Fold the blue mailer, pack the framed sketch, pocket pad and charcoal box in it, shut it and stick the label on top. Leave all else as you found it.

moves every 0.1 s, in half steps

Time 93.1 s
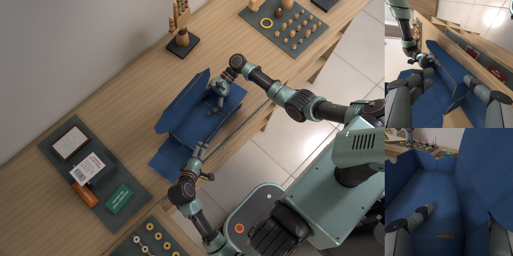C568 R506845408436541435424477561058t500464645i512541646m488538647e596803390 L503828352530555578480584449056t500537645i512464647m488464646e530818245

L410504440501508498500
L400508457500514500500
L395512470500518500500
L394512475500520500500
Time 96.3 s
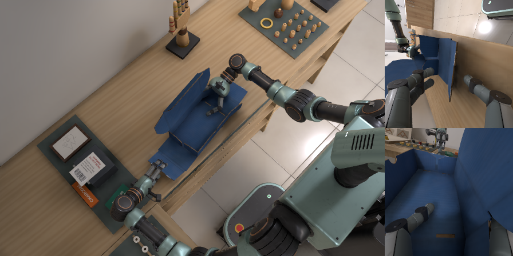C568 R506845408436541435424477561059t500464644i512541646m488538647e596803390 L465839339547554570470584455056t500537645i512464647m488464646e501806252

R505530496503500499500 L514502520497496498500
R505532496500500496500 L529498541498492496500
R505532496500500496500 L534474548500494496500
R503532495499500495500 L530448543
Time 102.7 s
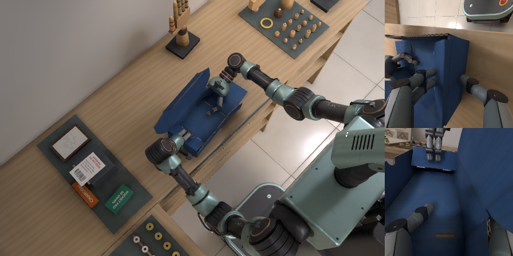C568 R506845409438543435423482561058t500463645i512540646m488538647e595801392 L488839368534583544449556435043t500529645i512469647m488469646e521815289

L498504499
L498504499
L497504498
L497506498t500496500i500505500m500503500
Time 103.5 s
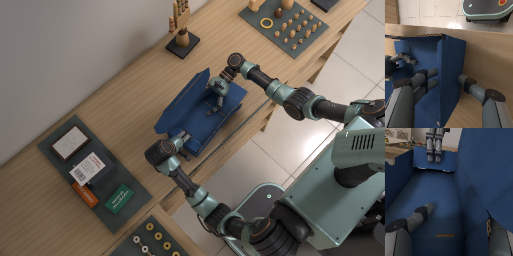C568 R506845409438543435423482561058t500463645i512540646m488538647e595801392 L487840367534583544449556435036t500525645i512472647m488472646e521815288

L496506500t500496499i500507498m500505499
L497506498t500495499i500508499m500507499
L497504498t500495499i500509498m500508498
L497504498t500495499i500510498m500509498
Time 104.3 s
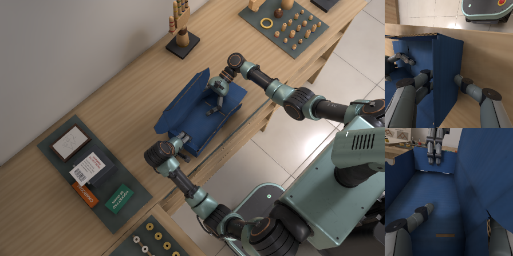C568 R506845409438543435423482561058t500463645i512540646m488538647e595801391 L487841366534583544449556435024t500518643i512478646m488477645e520815287

L496506500i500511497m500510498
L496506500t500493498i500512496m500511497
L497508501t500492498i500513496m500512497
L497510501t500492498i500514496
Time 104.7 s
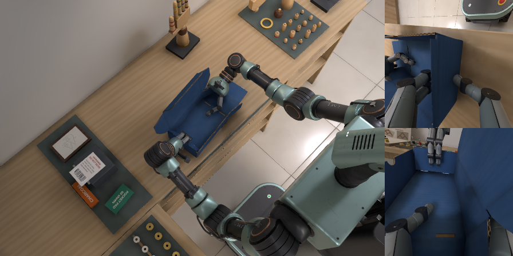C568 R506845409438543435423482561058t500463645i512540646m488538647e595801392 L487841366534583544449556435021t500516643i512478646m488478646e520815287

L497512501t500491497m500513496
L497512501t500491497i500515495m500513496
L497514501t500491497i500515495m500514495
L499514502
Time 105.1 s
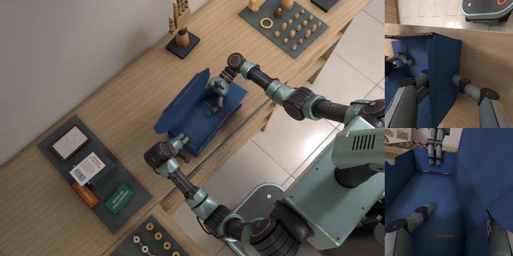C568 R506845409438543435423482561058t500463645i512540646m488538647e595801392 L487842366534583545449556435017t500514643i512480646m488480645e520815287

L499516502t500491497i500516494m500514495
L499516502t500490497i500517494m500516495
hold
Lt500490497i500517494m500516495
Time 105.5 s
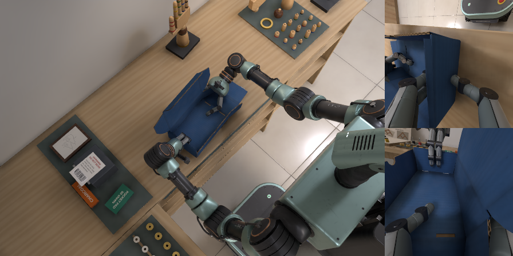C568 R506845409438543435423482561058t500464645i512540646m488538647e595801392 L486842366534583545449556435012t500511642i512482645m488482645e520815286

hold
hold
hold
L500514504
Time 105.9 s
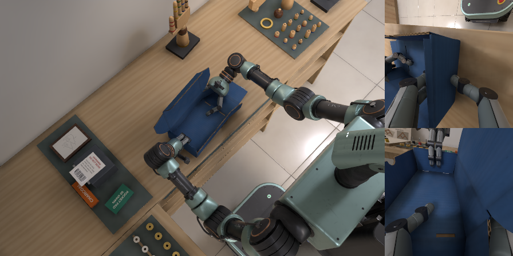C568 R506845409438543435423482561058t500464645i512540646m488538647e595801392 L486842366534583545449556435011t500511642i512483645m488483645e520815286

L500516504t500490496i500516494m500515494
hold
L500516504
L500516504
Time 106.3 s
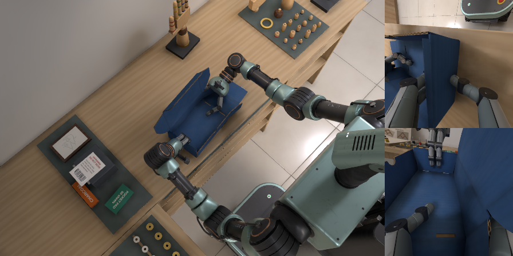C568 R506845409438543435423482561058t500464645i512540646m488538647e595801392 L486843366534583545449556435009t500510641i512484645m488483644e520815286

L501518505t500492498i500516494
hold
Lt500488495i500514495m500512496
L501516505
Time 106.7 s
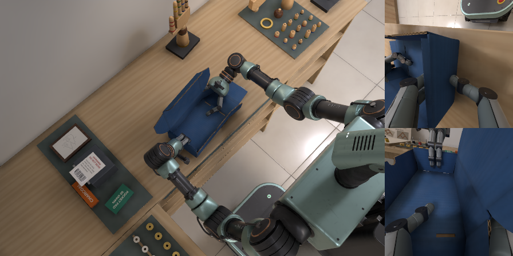C568 R506845409438543435423482561058t500464645i512540646m488538647e595801392 L486843366534583545449556435009t500509641i512484645m488483644e520815286

hold
hold
L501514505t500490497m500513496
L501516505
hold
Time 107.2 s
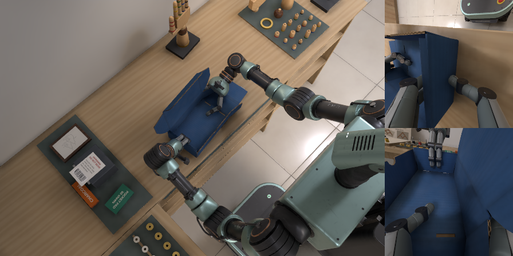C568 R506845409438543435423482561058t500464645i512540646m488538647e595801392 L486843365534583545449556435008t500507640i512483645m488483645e520815286

L503516506t500491496i500515494m500514495
L503518506
hold
L503518506
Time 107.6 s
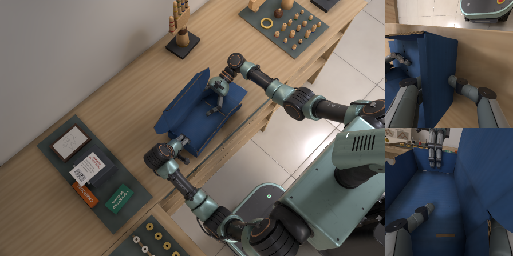C568 R506845409438543435423482561058t500464645i512540646m488538647e595801392 L486844365534583545449556435007t500507639i512483645m488483645e520815286

hold
hold
hold
L503526506t500494498i500513495m500512496
L503536506t500496499i500512496m500511496
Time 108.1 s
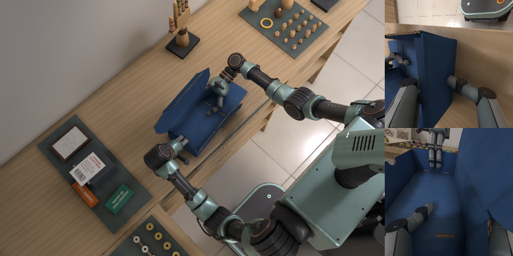C568 R506845409438543435423482561058t500464645i512540646m488538647e595801392 L486844365534583545449556435006t500505638i512483645m488482645e520816286

L505542508t500498501i500512496m500510497
L505546508t500500503i500512497
L505542508t500500503m500510497
Li500512497
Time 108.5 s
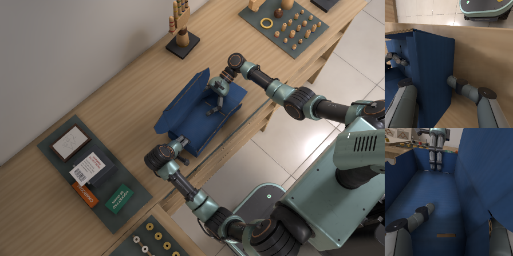C568 R506845408438543435423481561058t500465645i512541646m488538647e594800392 L486846365533583545448556435006t500505638i512482645m488482645e521816286

Lt500500502i500511497
hold
Lm500508498
L505542508
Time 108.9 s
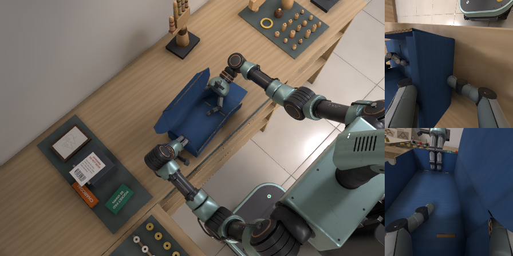C568 R506845408438543435423481561058t500464645i512541646m488538647e594800392 L486846365533583545448556435006t500505638i512482645m488483644e521816286

L505548508
Lt500500502
L506546506
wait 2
L506550506
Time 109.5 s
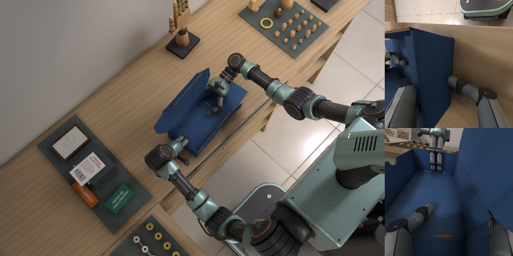C568 R506845408438543435423481561058t500465645i512541646m488538647e594800392 L486847366532583545448555435007t500506638i512482644m488482644e521816286

L506554506
L506554506
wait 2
L506540506t500500501i500506499m500505499
L508526507t500499500i500501500m500501500
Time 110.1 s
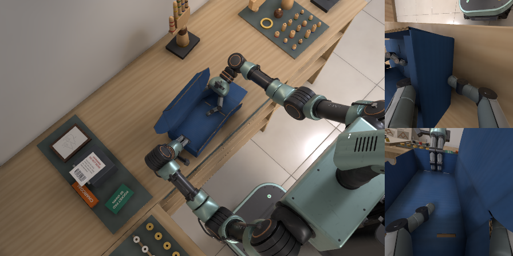C568 R506845408438543434423481561058t500465645i512541646m488538647e594800392 L486847366532583545448555435008t500506638i512481644m488481644e521816286

L508512507t500501500i500499500m500499500
L508496507i500499500m500499500
L508484510
L508472510501500498500
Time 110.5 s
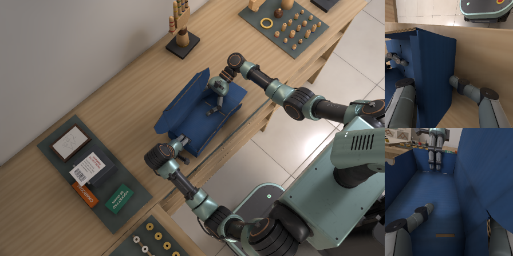C568 R506845409438543434423482561059t500463645i512539646m488538647e595801392 L486846366534583544449555434014t500510639i512479645m488479645e521816286

L507464509
L505464508t500506504i500499501m500499501
L504476509t500497501i500505500m500505500
Lt500487495i500511497m500511497
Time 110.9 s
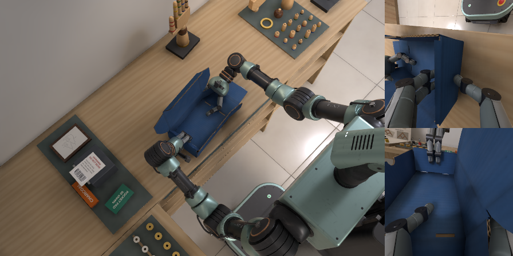C568 R506845409438543435423482561059t500463645i512539646m488538647e595801392 L487840366534583544449556434023t500518644i512478645m488478645e521815288

L500498504t500479490i500513496m500513496
L500500504t500477489i500512496m500512496
L500498504i500507498m500508498
L500496504t500481491i500507498
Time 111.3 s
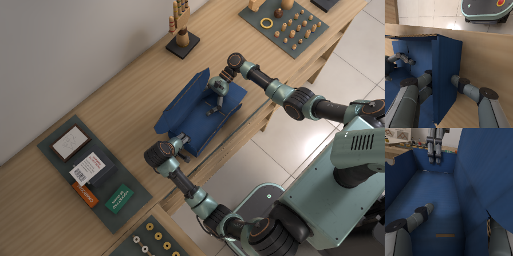C568 R506845409438543434423482561059t500463645i512539646m488538647e595801392 L487840366534583544449555434008t500512642i512486644m488486644e520815287

L500496504i500508498m500508498
L500498504
L501500505i500510498m500510497
L501502505t500483492i500510497
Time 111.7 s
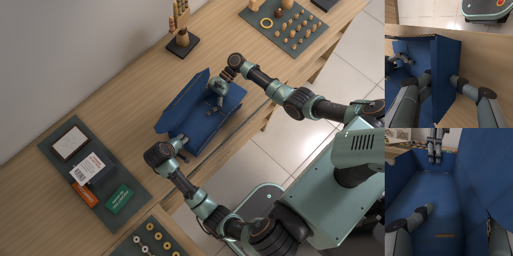C568 R506845409438543435423482561059t500463645i512539646m488538647e595801392 L486840365534583544449556434007t500510642i512486645m488486645e520815287

L501504505m500511497
L501506505t500483491i500511496m500511496
L500508507
L500510507m500512496
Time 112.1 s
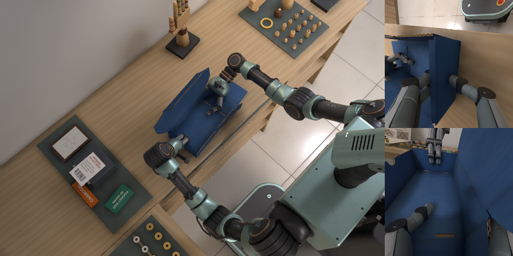C568 R506845409438543435423482561058t500463645i512539646m488538647e595801392 L486841365534583544449556434005t500508641i512486645m488486645e520815286

L502510508t500484492
L502512508
L502514508t500486493i500512495m500513495
L502514508
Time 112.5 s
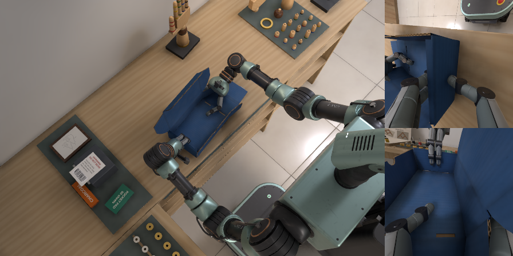C568 R506845409438543435423482561058t500464645i512540646m488538647e595801392 L486842365534583544449556434004t500506640i512485646m488485646e520815286

L504516509
L504518509t500488495i500514495m500514494
Lt500490496i500515494m500515494
hold
hold
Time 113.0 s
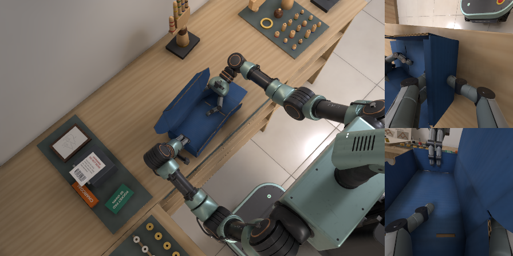C568 R506845409438543435423482561058t500464645i512540646m488538647e595800392 L486842365534583545449556435003t500505639i512484646m488484646e520815286

L504524509t500492498i500513495m500514495
L504534509t500493498i500512495m500513495
L504542509t500495500i500512496m500512496
L506546510i500512496
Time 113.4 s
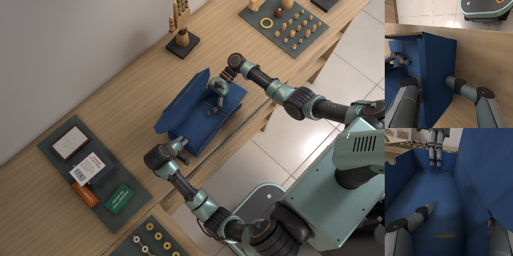C568 R506845408438543435423482561058t500464645i512541646m488538647e595800392 L486844365533583545448556435003t500503637i512482646m488482646e520815286

L507550511t500498502m500513496
L507552511m500513496
L507548509i500512496m500512496
hold
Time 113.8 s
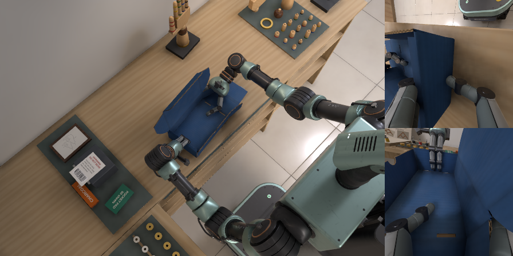C568 R506845408438543435423481561058t500465645i512541646m488538647e594800392 L486846365532584545448555435004t500503638i512482645m488482645e521816286

Lt500498502i500512497
hold
hold
L508544510
